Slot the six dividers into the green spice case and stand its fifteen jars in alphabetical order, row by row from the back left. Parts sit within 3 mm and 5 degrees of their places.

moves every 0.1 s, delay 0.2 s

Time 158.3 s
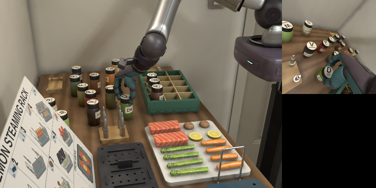C525 R487618493500600500429500571037t515518625i524568626m506570626r490540566l478539559e535519545

Rr500500497l501500497
R501497501t501514498i499495499m500494498
R501486501t501513498i499494499r500500497l501500497
R501472503m500493498r500500497l501500497e509484507
R503454508r500500497e516475513
R507443515t501513498r500500497l500500498
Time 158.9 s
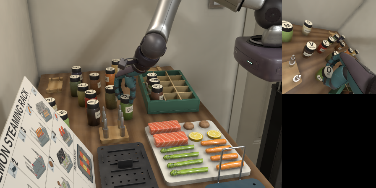C525 R487617494500600500430500571034t515520624i524569626m506569626r490540562l479539556e536517546

R511440526t501515497i499493498m500492497r500501497l500501498
R516444537t502517497i499492498m500491497
R520455549l500501499
R523467557r499501498l500501499e551471542
R526481563
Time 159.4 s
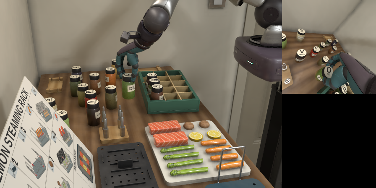C525 R490596502500600500430500571034t516520624i524568626m506569625r491541558l479540552e549502556

R527491566
R527497568t501517496r500502499l500501499
R527500568e557489536
R528501567e558492533
R527501565500501500500e558494529
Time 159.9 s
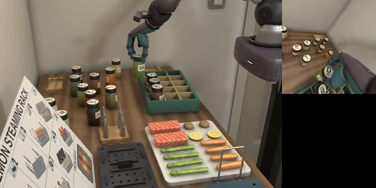C525 R500590527500600500429500571034t516520624i524568626m506569625r490542556l478541551e571495572

R524501557
R519501545
R513500528
R507500514
hold
